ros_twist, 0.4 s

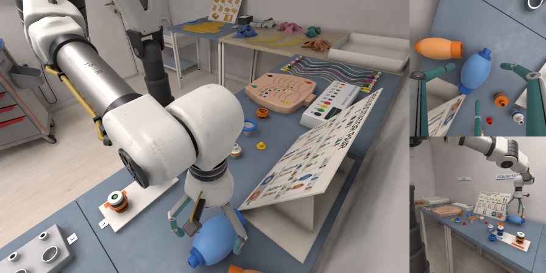R 692 -399 102, 0 0 -100, -99 11 0, 126, tips 0 -69 199, 60 35 200, -60 35 199. Base. Camera 823 -538 540, -52 54 -67, 76 65 -6

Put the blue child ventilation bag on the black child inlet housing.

twist: {linear: {x: 0.003, y: 0.003, z: -0.051}, angular: {x: -0.24, y: 0.03, z: 0.02}}
gripper: {position: 0.116}
thumb: {thumb_x: 0.000, thumb_y: 0.013, thumb_z: 0.000}
index: {index_x: -0.011, index_y: -0.006, index_z: 0.000}
middle: {middle_x: 0.014, middle_y: -0.009, middle_z: 0.000}
cmd_vel: {linear: {x: 0.000, y: 0.000}, angular: {z: 0.000}}
